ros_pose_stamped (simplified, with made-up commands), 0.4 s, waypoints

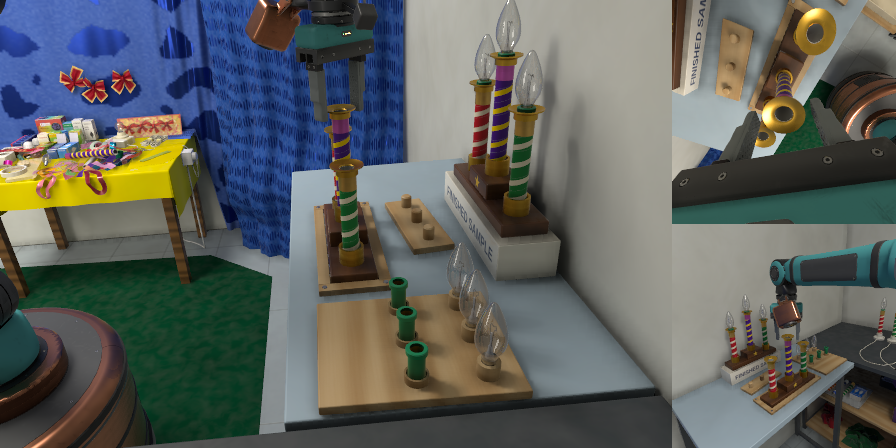R 802 -124 237, 0 0 -100, -80 -60 0, 63. Camera 739 -896 430, 5 89 -45, 99 -9 -6
pose: {position: {x: 0.8022, y: -0.1244, z: 0.2366}, orientation: {x: -0.895, y: 0.446, z: 0.001, w: 0.001}}
gripper: {position: 0.0626}

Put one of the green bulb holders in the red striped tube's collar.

pose: {position: {x: 0.8028, y: -0.1257, z: 0.2489}, orientation: {x: -0.893, y: 0.449, z: 0.002, w: 0.002}}
